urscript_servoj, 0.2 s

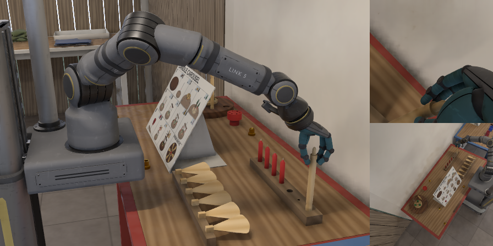R joints 68 56 54 86 -43 27 -7, 564 -225 161, 0 1 -100, 100 1 0, 16, tips 13 26 103, 20 54 105, 6 55 104. Torso joints 595. Base. Camera 53 -1058 594, 22 92 -34, 97 -24 -2
servoj([1.1782, 0.9700, 0.9423, 1.5034, -0.7491, 0.4692, -0.1274])
rq_move(203)
set_thumb([0.013, 0.026, 0.103])
set_index([0.020, 0.054, 0.105])
set_middle([0.006, 0.055, 0.104])
set_torso([0.595])
set_base([0.000, 0.000, 0.0000])

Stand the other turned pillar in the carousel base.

servoj([1.1766, 0.9726, 0.9373, 1.5051, -0.7517, 0.4628, -0.1263])
rq_move(210)
set_thumb([0.013, 0.030, 0.103])
set_index([0.020, 0.052, 0.105])
set_middle([0.006, 0.053, 0.104])
set_base([0.000, 0.000, 0.0001])
